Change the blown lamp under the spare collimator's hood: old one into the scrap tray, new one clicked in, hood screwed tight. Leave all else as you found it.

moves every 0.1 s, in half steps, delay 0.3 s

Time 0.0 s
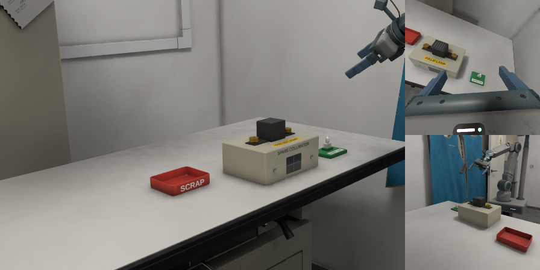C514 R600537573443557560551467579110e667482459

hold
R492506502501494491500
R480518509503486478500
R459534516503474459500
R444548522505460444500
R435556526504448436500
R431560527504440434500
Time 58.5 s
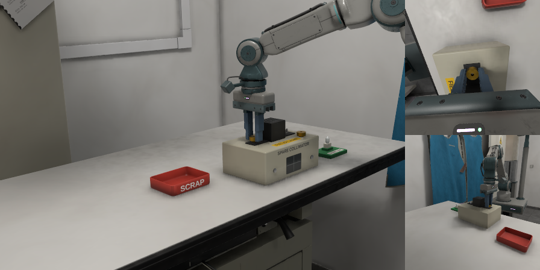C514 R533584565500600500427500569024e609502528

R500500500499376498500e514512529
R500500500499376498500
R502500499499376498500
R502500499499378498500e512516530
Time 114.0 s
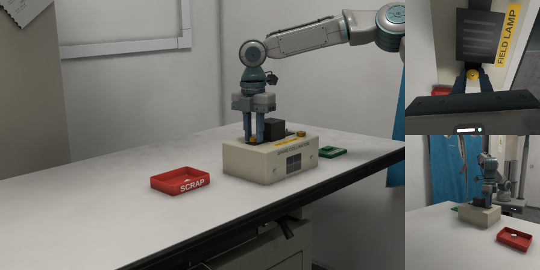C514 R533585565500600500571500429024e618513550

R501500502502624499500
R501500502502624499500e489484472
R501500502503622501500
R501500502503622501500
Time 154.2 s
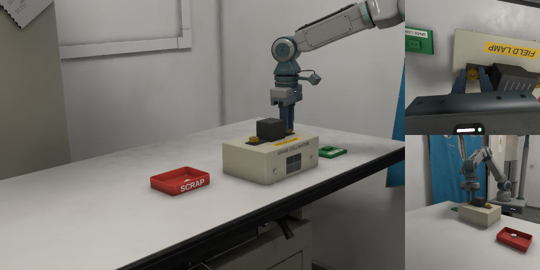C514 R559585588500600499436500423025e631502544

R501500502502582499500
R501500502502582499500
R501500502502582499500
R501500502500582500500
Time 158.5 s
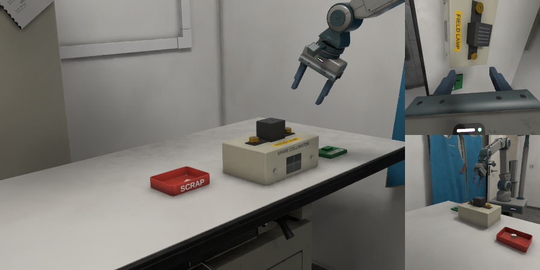C514 R570557577466587536430451552070e648478497

hold
hold
hold
hold
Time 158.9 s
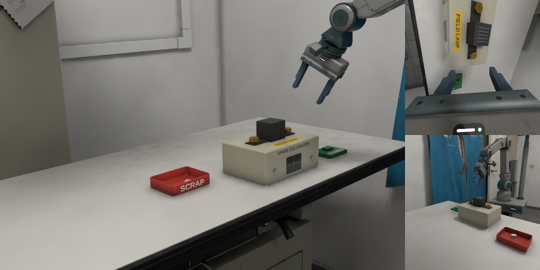C514 R570556577466586537430450552070e648478495

hold
hold
hold
hold
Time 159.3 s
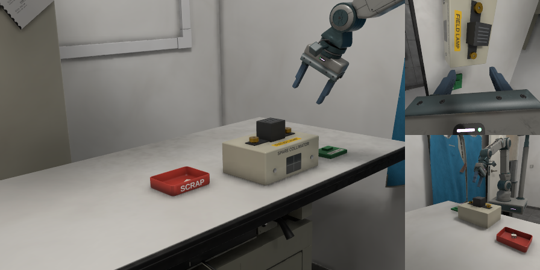C514 R570556577466587536430450552070e648478495

hold
hold
hold
hold
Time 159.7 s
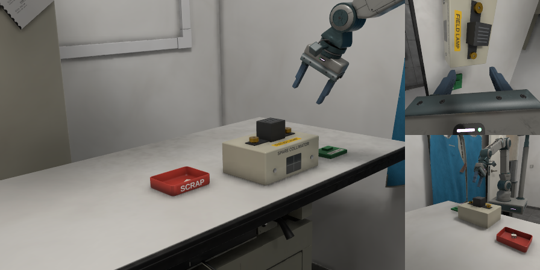C514 R570556577466587536430450552070e648478495

done
